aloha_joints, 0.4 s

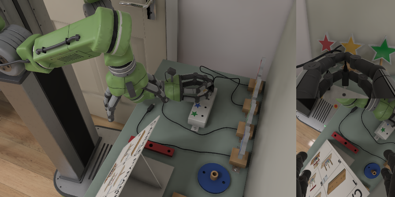R joints 5 -60 92 85 125 155 82, 351 -179 251, 3 16 -99, 84 53 12, 126, tips 18 -74 147, 18 74 147, -18 74 147, -18 -74 147. L joints -46 -11 19 55 53 77 10, 519 62 104, 97 26 2, 26 -97 0, 0, tips 19 2 147, 18 -7 147, -18 -11 146, -18 11 146. Torso joints 814. Base. Camera 545 -598 782, -24 62 -75, 96 28 -7
[-0.797, -0.191, 0.326, 0.952, 0.917, 1.337, 0.177, 0.00, 0.019, 0.002, 0.147, 0.018, -0.007, 0.147, -0.018, -0.011, 0.146, -0.018, 0.011, 0.146, 0.085, -1.053, 1.614, 1.477, 2.179, 2.698, 1.424, 1.00, 0.018, -0.074, 0.147, 0.018, 0.074, 0.147, -0.018, 0.074, 0.147, -0.018, -0.074, 0.147, 0.814, 0.000, 0.000, 0.000]

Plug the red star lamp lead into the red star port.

[-0.793, -0.155, 0.294, 0.910, 0.881, 1.355, 0.216, 0.00, 0.019, -0.024, 0.129, 0.018, 0.031, 0.120, -0.018, 0.024, 0.123, -0.018, -0.023, 0.123, 0.085, -1.052, 1.614, 1.476, 2.179, 2.697, 1.424, 1.00, 0.018, -0.074, 0.147, 0.018, 0.074, 0.147, -0.018, 0.074, 0.147, -0.018, -0.074, 0.147, 0.814, 0.000, 0.000, 0.000]
